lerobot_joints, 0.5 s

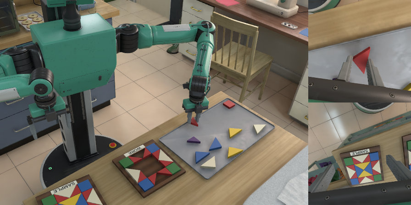R joints 106 56 -86 125 -73 99 -109, 443 -233 1042, 0 0 -100, 0 100 0, 110. L joints 85 79 -98 121 83 -79 30, 449 407 830, 0 -1 -100, 22 97 -1, 30. Torso joints 562. Base. Camera 1350 -375 1853, -67 41 -62, 50 86 4
{"right_j1.pos": 105.7, "right_j2.pos": 56.1, "right_j3.pos": -85.8, "right_j4.pos": 125.0, "right_j5.pos": -72.8, "right_j6.pos": 98.9, "right_j7.pos": -109.5, "right_grip.pos": 100, "left_j1.pos": 85.2, "left_j2.pos": 79.1, "left_j3.pos": -98.4, "left_j4.pos": 120.8, "left_j5.pos": 82.5, "left_j6.pos": -78.8, "left_j7.pos": 29.5, "left_grip.pos": 27, "t1.pos": 562.4, "forward.pos": 0.0, "left.pos": 0.0, "turn_left.pos": 0.0}

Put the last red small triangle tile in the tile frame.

{"right_j1.pos": 105.4, "right_j2.pos": 56.2, "right_j3.pos": -86.0, "right_j4.pos": 125.2, "right_j5.pos": -73.2, "right_j6.pos": 98.6, "right_j7.pos": -109.5, "right_grip.pos": 100, "left_j1.pos": 87.4, "left_j2.pos": 72.1, "left_j3.pos": -96.5, "left_j4.pos": 122.2, "left_j5.pos": 84.7, "left_j6.pos": -82.4, "left_j7.pos": 20.4, "left_grip.pos": 22, "t1.pos": 565.2, "forward.pos": 0.0, "left.pos": 0.0, "turn_left.pos": 0.0}
